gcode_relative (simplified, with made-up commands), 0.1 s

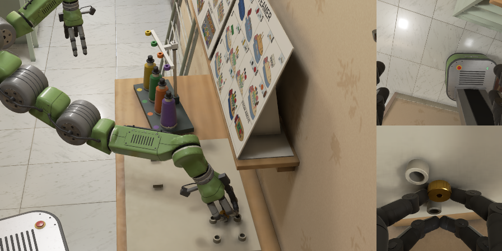R 642 -629 32, 46 -22 -86, 43 90 0, 22, tips 18 -18 146, 18 20 146, -18 6 142, -18 -6 142. L 427 308 127, 0 0 -100, 0 -100 0, 126, tips 18 74 147, 18 -74 147, -18 -74 147, -18 74 147. Base. Camera 123 -1537 1144, 31 73 -61, 92 -38 1

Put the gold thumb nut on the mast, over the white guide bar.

T1 G91 G1 X0.3 Y0.0 Z8.8 A0.0 B0.0 C0.0 S7.1
